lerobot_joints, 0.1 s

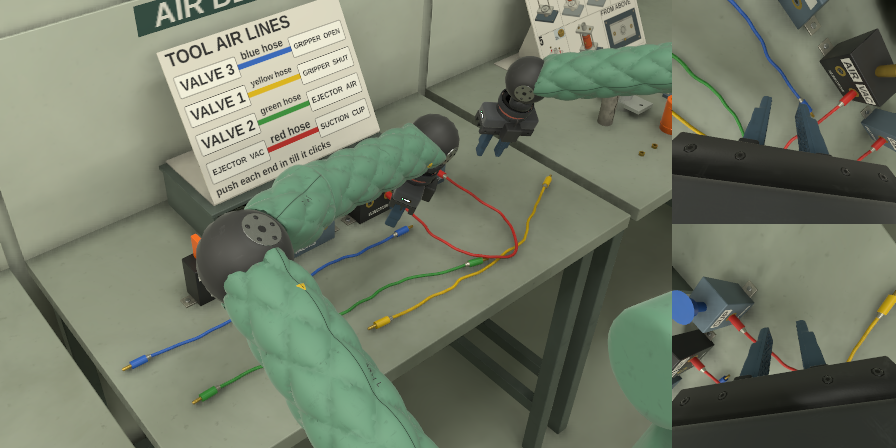R joints -17 118 7 106 101 -55 62, 728 -622 110, 34 -7 -94, -60 -79 -16, 30. L joints 111 -4 -104 85 -88 76 -62, 738 -325 108, 35 1 -94, 45 -88 16, 30. Torso joints 531. Base. Camera 14 598 1038, 53 -56 -63, -73 -69 -1
{"right_j1.pos": -17.4, "right_j2.pos": 117.7, "right_j3.pos": 7.1, "right_j4.pos": 105.9, "right_j5.pos": 100.7, "right_j6.pos": -54.6, "right_j7.pos": 62.5, "right_grip.pos": 27, "left_j1.pos": 111.3, "left_j2.pos": -4.5, "left_j3.pos": -104.0, "left_j4.pos": 85.1, "left_j5.pos": -88.4, "left_j6.pos": 76.2, "left_j7.pos": -61.8, "left_grip.pos": 27, "t1.pos": 530.9, "forward.pos": 0.0, "left.pos": 0.0, "turn_left.pos": 0.0}

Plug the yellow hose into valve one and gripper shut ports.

{"right_j1.pos": -15.6, "right_j2.pos": 119.3, "right_j3.pos": 3.9, "right_j4.pos": 106.4, "right_j5.pos": 98.7, "right_j6.pos": -56.2, "right_j7.pos": 70.8, "right_grip.pos": 27, "left_j1.pos": 112.6, "left_j2.pos": -3.5, "left_j3.pos": -104.9, "left_j4.pos": 87.6, "left_j5.pos": -86.0, "left_j6.pos": 79.7, "left_j7.pos": -52.0, "left_grip.pos": 27, "t1.pos": 530.6, "forward.pos": -0.1, "left.pos": 0.0, "turn_left.pos": 0.0}
